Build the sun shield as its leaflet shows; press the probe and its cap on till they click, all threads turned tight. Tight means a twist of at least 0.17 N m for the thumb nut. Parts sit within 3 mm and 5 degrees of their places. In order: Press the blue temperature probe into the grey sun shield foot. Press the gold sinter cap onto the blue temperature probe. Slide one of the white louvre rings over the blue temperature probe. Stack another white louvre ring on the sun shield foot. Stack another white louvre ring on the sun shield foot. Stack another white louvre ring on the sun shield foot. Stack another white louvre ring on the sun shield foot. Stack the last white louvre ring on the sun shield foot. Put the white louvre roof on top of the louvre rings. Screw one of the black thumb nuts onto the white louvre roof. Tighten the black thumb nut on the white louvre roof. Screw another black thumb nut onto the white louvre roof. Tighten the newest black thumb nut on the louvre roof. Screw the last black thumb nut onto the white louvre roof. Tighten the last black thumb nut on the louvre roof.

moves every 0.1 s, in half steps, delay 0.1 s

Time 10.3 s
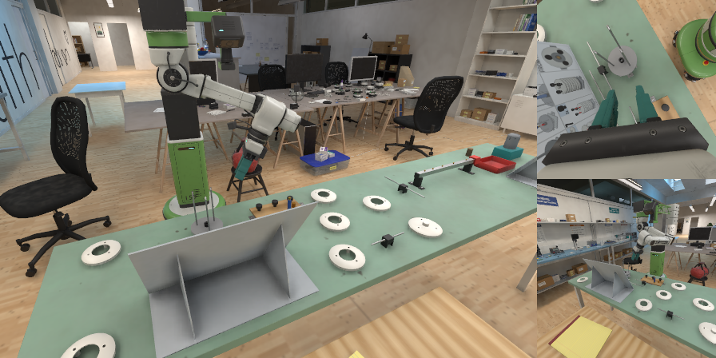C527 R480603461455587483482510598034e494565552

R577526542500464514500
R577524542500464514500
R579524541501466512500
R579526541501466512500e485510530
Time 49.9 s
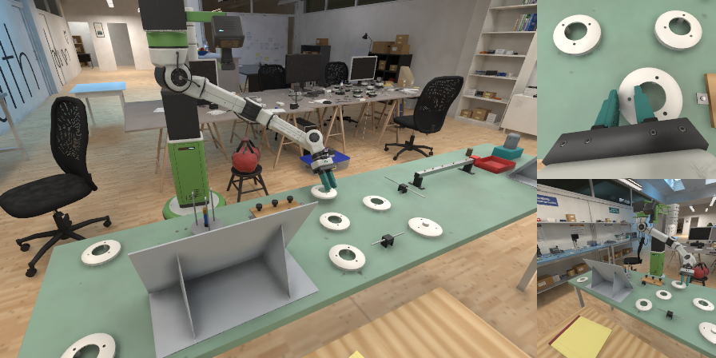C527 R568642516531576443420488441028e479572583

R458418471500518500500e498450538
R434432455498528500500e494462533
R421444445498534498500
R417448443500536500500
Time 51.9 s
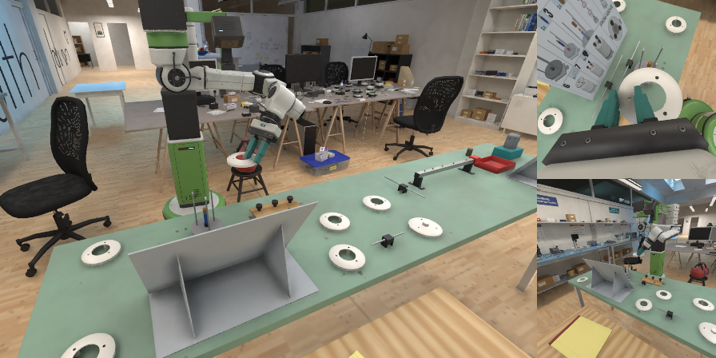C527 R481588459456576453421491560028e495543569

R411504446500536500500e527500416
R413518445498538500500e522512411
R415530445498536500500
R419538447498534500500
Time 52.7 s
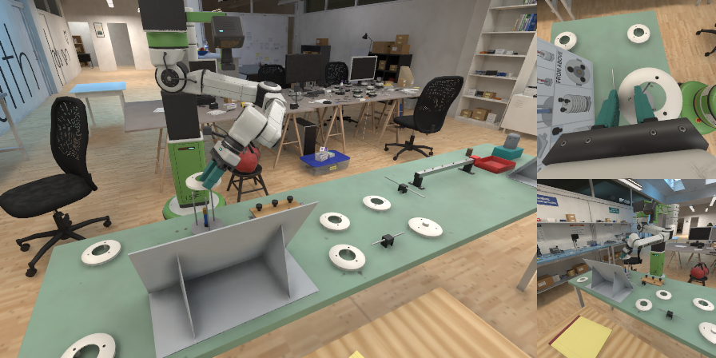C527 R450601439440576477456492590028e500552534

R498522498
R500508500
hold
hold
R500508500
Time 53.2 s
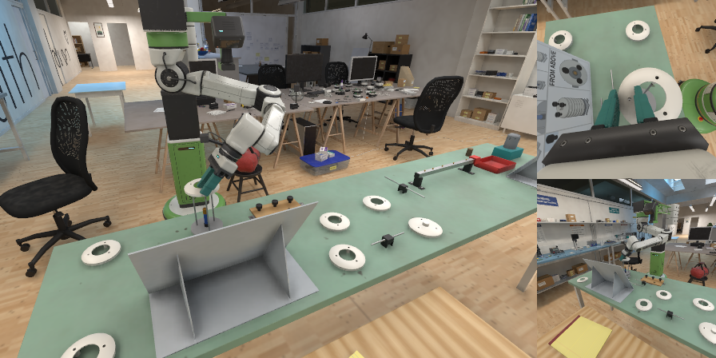C527 R449604439440577478457492590028e499553533

R502518500e498506502
R502526500e496512502
R500530500e496516500
R500544500e494524501
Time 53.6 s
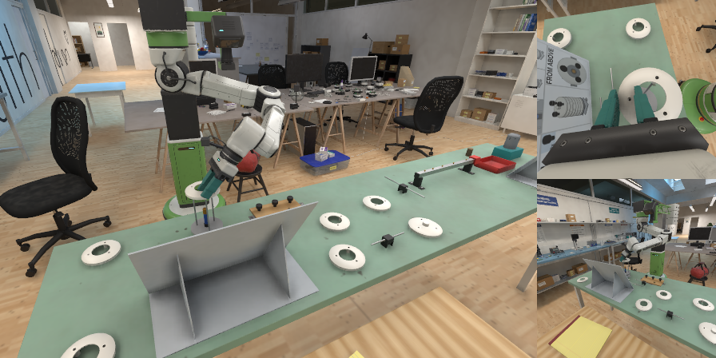C527 R449608439439576478457492590028e499556533

R500556500e492530499
R500562500498500500500e490534499
R500564500
R500564500
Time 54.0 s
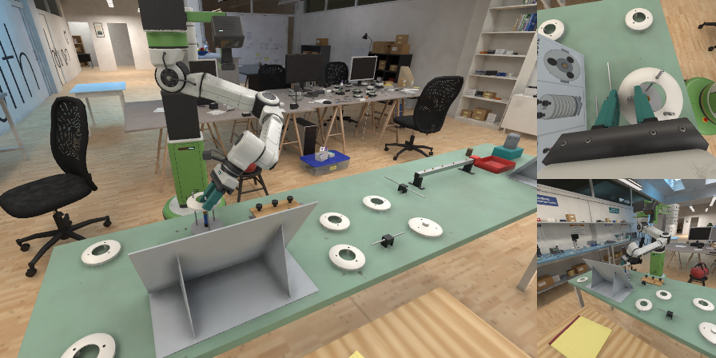C527 R449621439439576477457493590028e496563533

R500564500
R500560500
R500556500
R500544500e489520493
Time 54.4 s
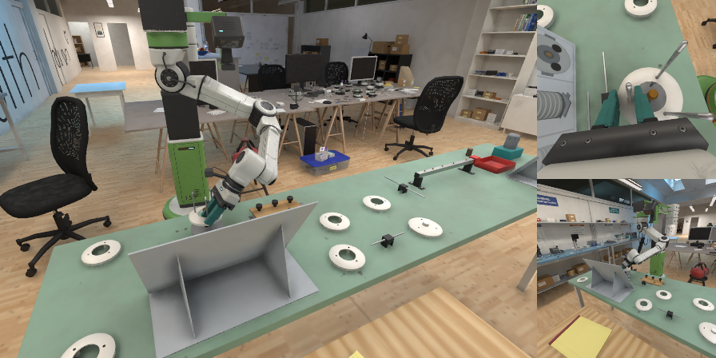C527 R449635439439576477457493590028e493572532

R500530500e493510495
R500514500
R500504500
hold
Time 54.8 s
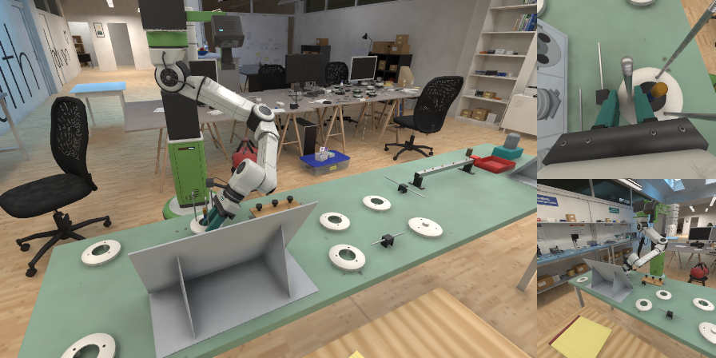C527 R449640439439576477457493590028e492573531

hold
R500500500500500500510
R500500500500500500507
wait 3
R500498500
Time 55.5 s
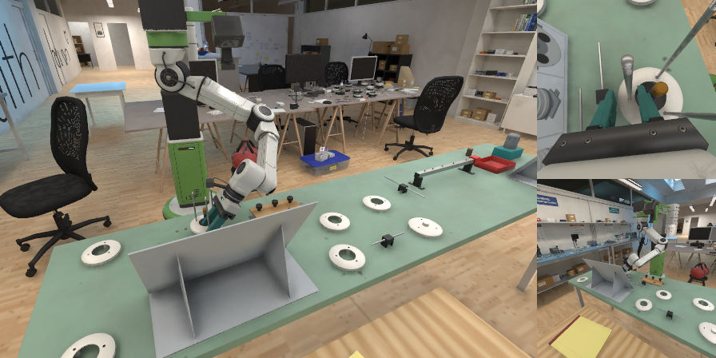C527 R449640439439576477457493590035e492573531

hold
hold
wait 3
R500480500
R500456500
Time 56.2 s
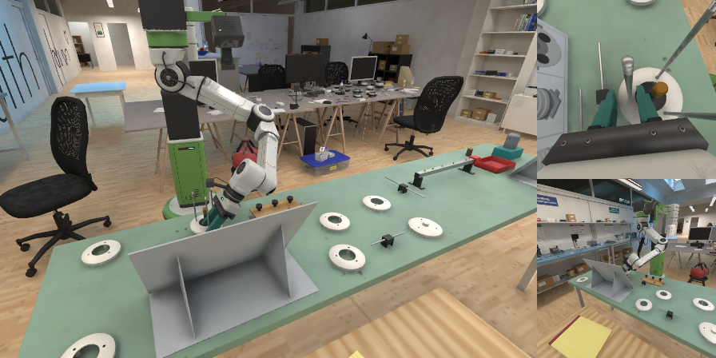C527 R449639439439576477457493590035e493572531

R500430502
R500414502e521452508
R500404500e523442503
R498402500e520442502
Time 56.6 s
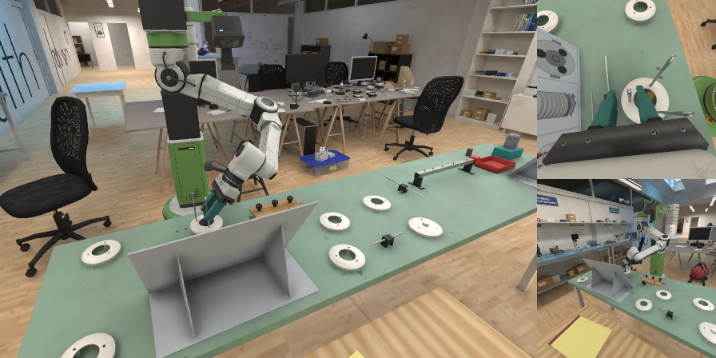C527 R450621439440576477457493590035e497562533

R498402500
R500406500
R500424500
R498446500
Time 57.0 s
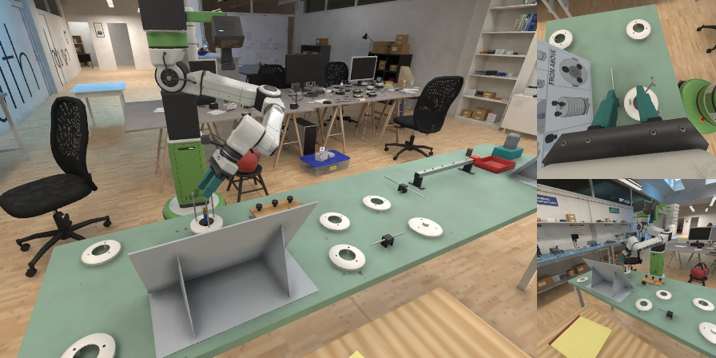C527 R450602439440576477457493590035e500552533

R500472500
hold
hold
R498500500
hold
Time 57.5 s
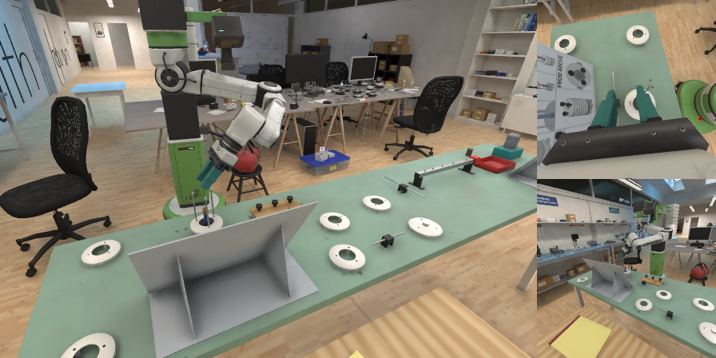C527 R449598439439576477457493590035e500550533

B500493500
B500482500
B500470500
B501460501
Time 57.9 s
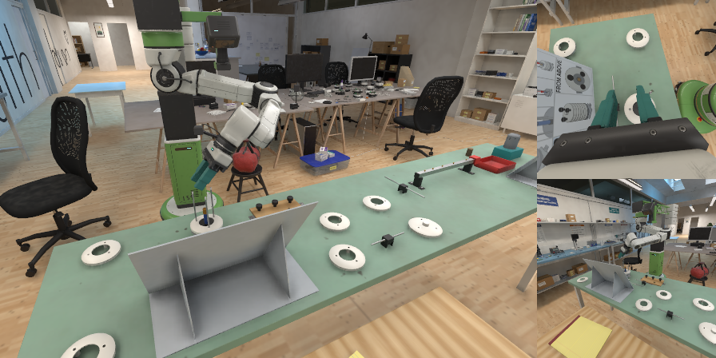C527 R442598437439576477457493590035e492550531

B501452501
R500500500 B500445500
B500442500
B501441501
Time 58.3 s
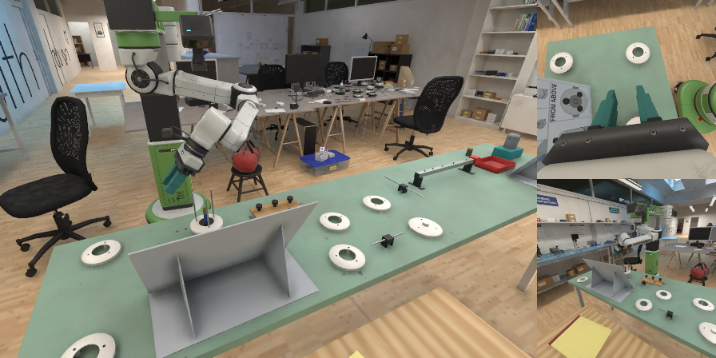C527 R419598430439576477457493590035e470550525

B501443501
B500449500
B500457500
B501467500
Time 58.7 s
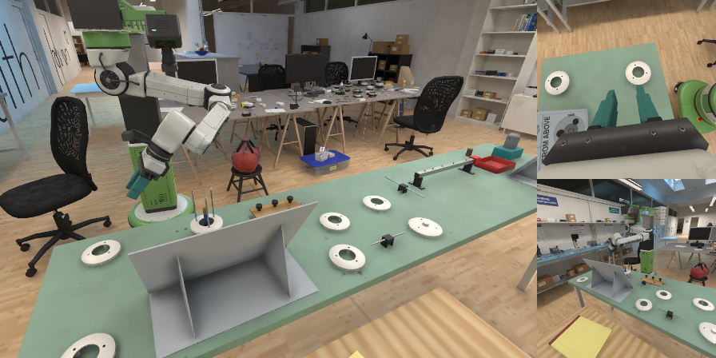C527 R398598424439576477457493590035e448550519

B501478500
hold
hold
hold
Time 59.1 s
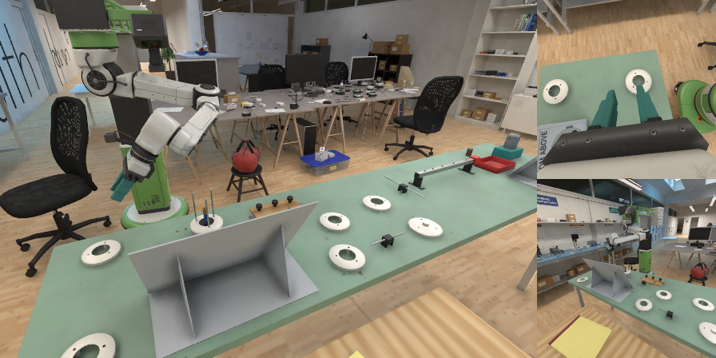C527 R393598422439576477457493590035e443550517

hold
hold
hold
R500508480500494498507 B500500500
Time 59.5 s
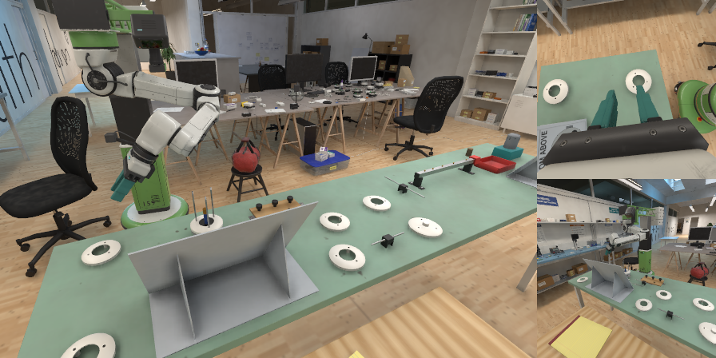C527 R393598422439576477457493590035e443550517

R499520456498488498500
R498532430496482496500
R502540413495478494500
R501542403495476494500e488512431
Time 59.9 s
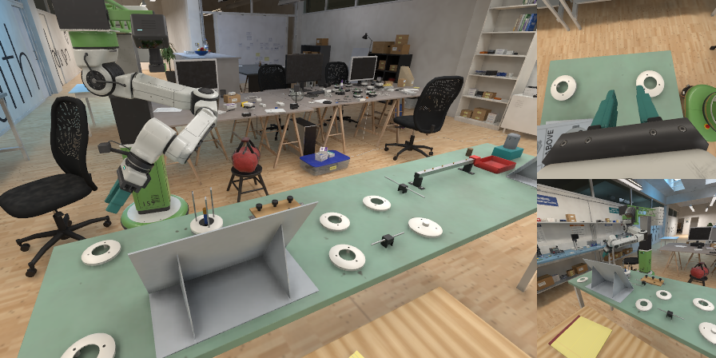C527 R393605408445577468446496584042e442554507

R501544399495474494500e486508431
R501544399493472493500e482512428
R501544399493472493500e478514428
R503544399493472495500e473512425
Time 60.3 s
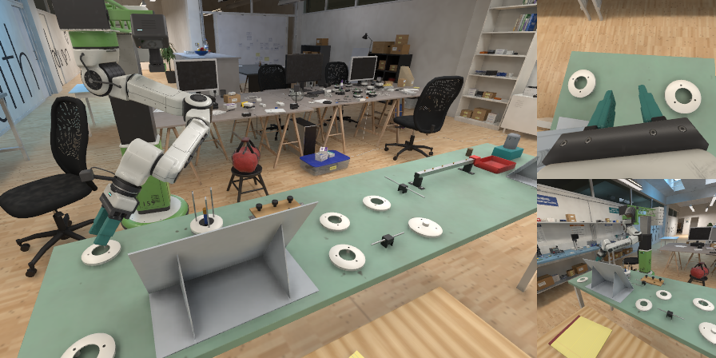C527 R393614386455578456431501572042e437557492

R503544399493472495500e469510423
R503544401493472493500e465508423
R503544401493472493500e459508420
R503544401495472493500
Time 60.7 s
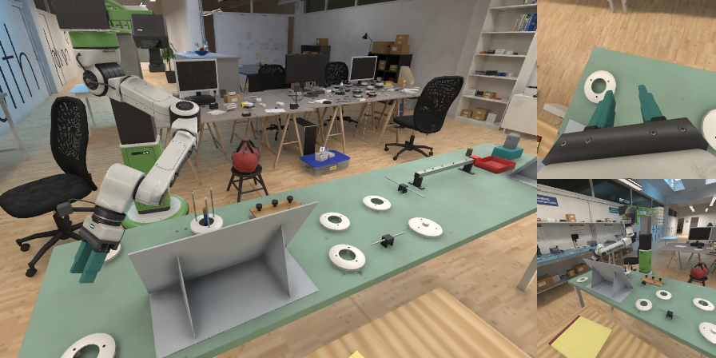C527 R393624365468577445418506557042e429559475

R503546401495472493500
R502550413493476495500
R502556429495480494500
R503550457496488496500
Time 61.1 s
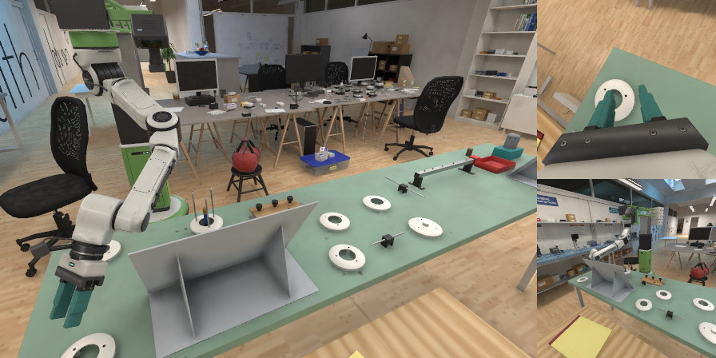C527 R393636346481577439410511542042e416565460

R502540482498494498500
R504522496
R500506498
hold
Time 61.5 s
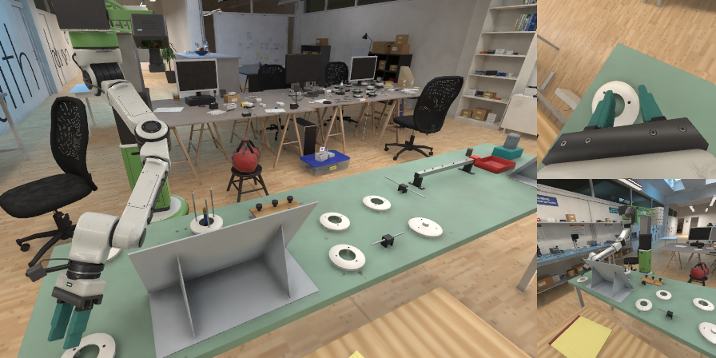C527 R393641344483576438409512539042e412568458

hold
R500510502
R500522504
R500528502
R500528502
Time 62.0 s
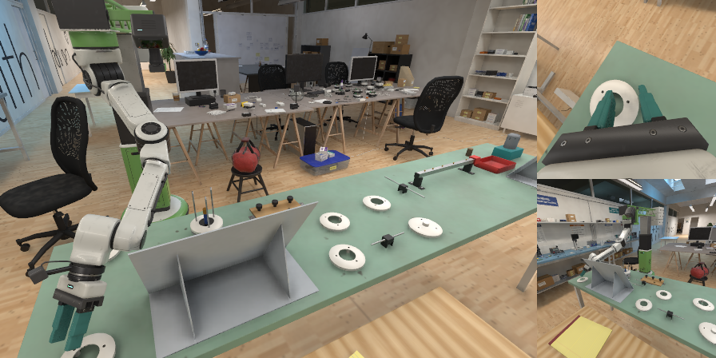C527 R393644344483576438409512539042e410571458

R500528502
R500524500e488512497
R500514500
hold
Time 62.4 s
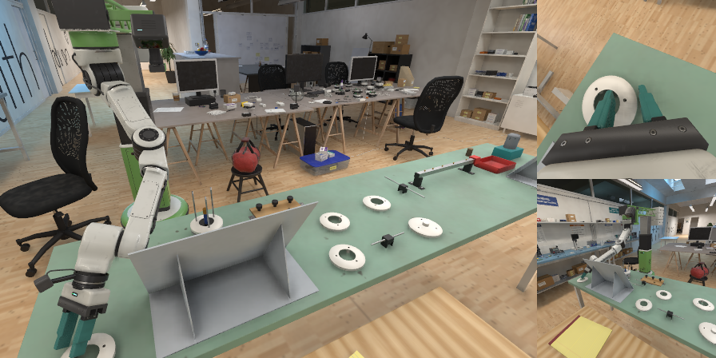C527 R393650344483576438409512539042e408574457

hold
R500500500500500500460
R500500500500500500460
R500500500500500500460
R500498500
hold
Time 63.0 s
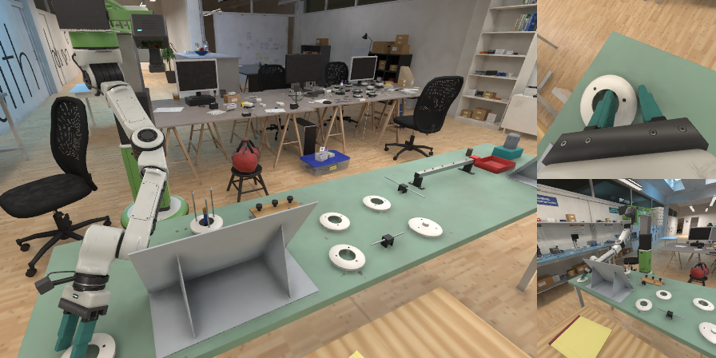C527 R393650344483576437409512539038e407575457

R500498500500500500467
hold
hold
hold
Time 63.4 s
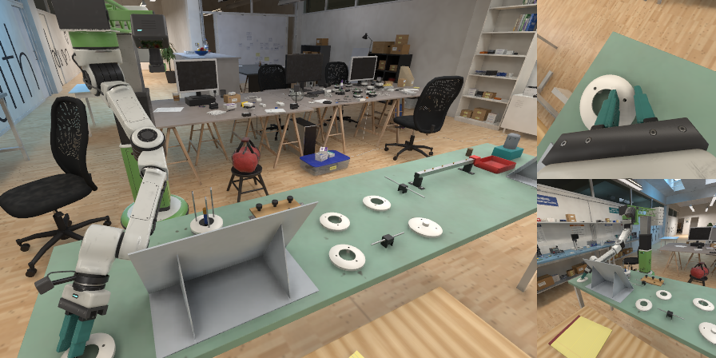C527 R393650344483576437409512539028e407574457

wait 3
R500480500
R500456502
R498428504
R497410512500498500500e551424510
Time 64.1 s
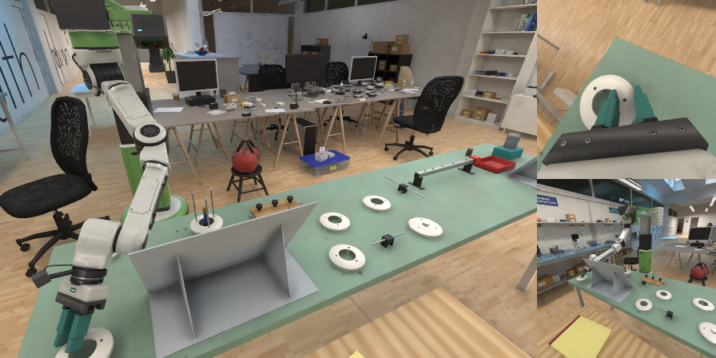C527 R393642344483576437409512539028e413568458

R495400527e558410518
R495404541500496500500e557408526
R494430537e541428524
R495456527502498502500
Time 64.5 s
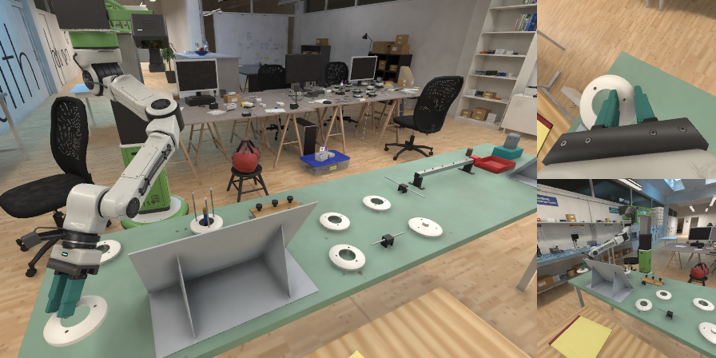C527 R392623351485576436408513537028e424550463

R490470521e516478514
R486472522e514538533
R494468519500498500500e510584549
R502464520500496500500e499594546
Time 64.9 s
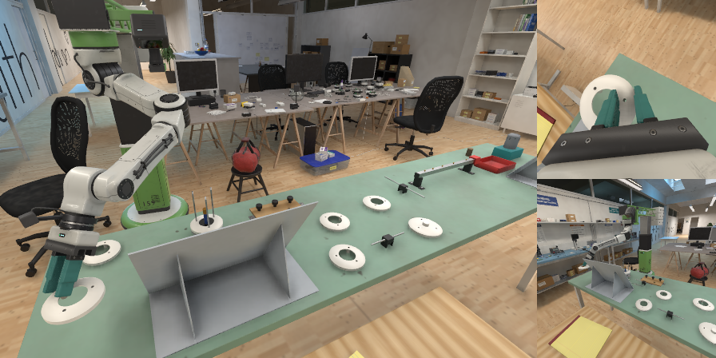C527 R390616356485576437407512536028e427556469

R498444532500494500500e491596547
R493422547500494500500e481598546
R497412559500492500500e474590541
R499414564500492500500e471574531
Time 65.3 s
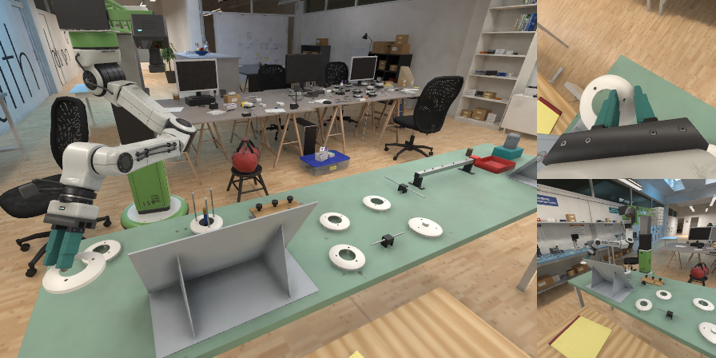C527 R390601365488576436406511532028e423576479

R506424574500492500500e475562531
R518436585500492500500e480552536
R531458591502492500500e485546548
R539478594502492502500e495536561
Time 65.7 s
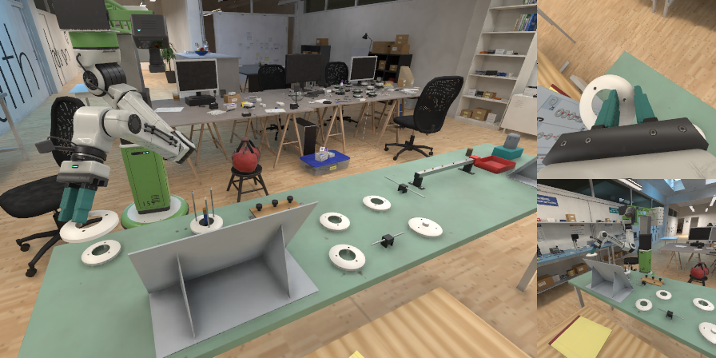C527 R395587383492576435404511525028e419588488

R549498593502494502500e501532576
R555510590500494500500e499532583
R554516588500494500500e491534584
R557518590502496502500e483532582
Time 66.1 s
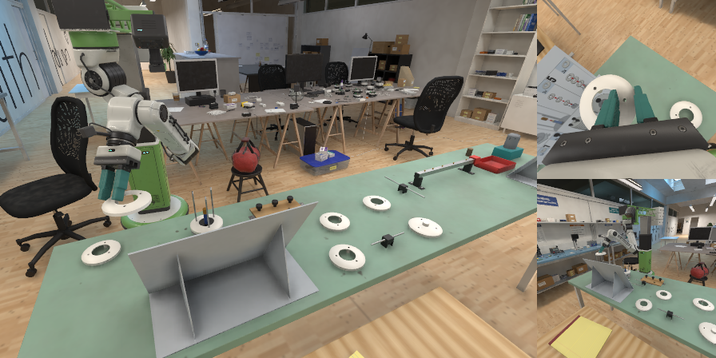C527 R407589403496575435402511519028e418596506

R559520590502496502500e477530579
R556520588500494502500e475528577
R556520588500494500500
R558518588502496500500
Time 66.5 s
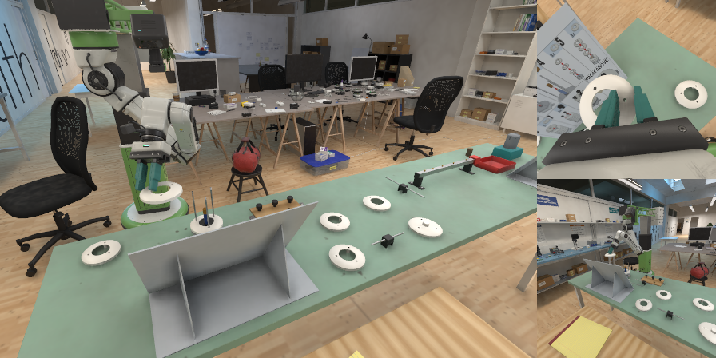C527 R420593423498575434402510514028e412603523

R558520588502494502500
R558520588500494502500e466518556
R553522580500494500500e465514550
R546528569502496500500
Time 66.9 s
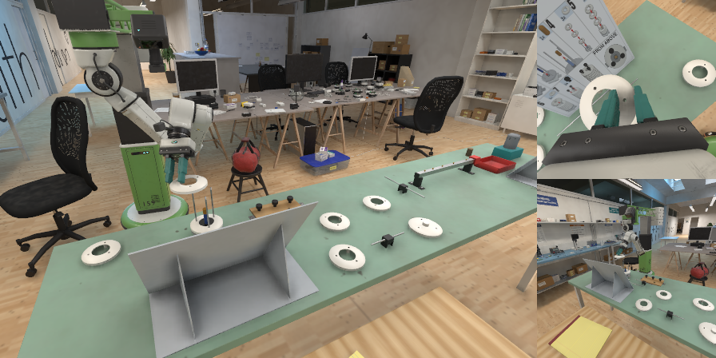C527 R433597441501575434401509510028e404608535

R529534543
R512536519500498500500
R502524504
hold
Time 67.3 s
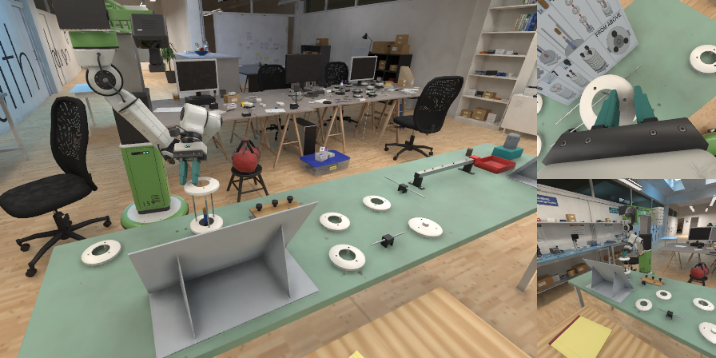C527 R437604447502576435401509508028e397611537

R500500500
hold
R500500500
R500508500
R500518500500500502500
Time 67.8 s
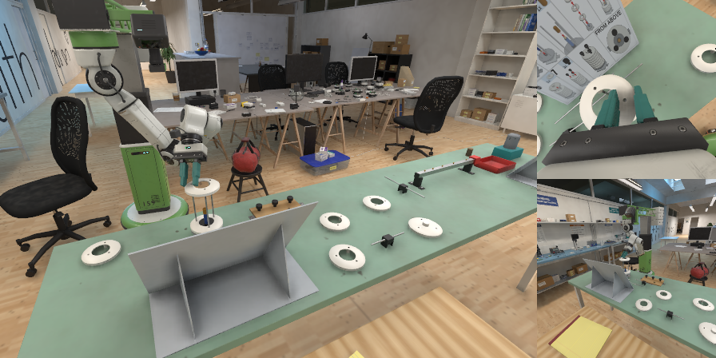C527 R437605447502576435401509508028e397612537

R500528500
R500536500e476512499
R500548500
R500560500
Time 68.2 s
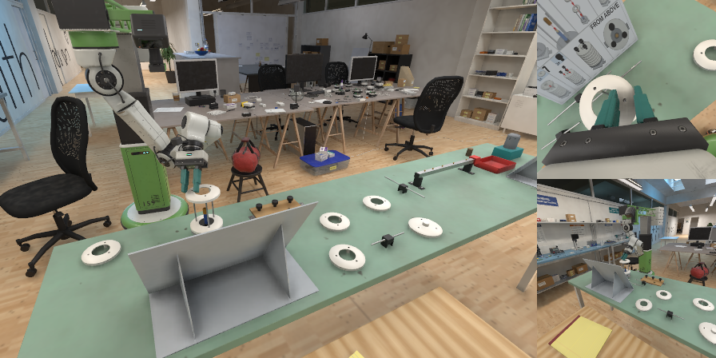C527 R437613447501576435401508508028e391615536

R500566500
R500568500e452522485
R500566500
R500564500502500500500
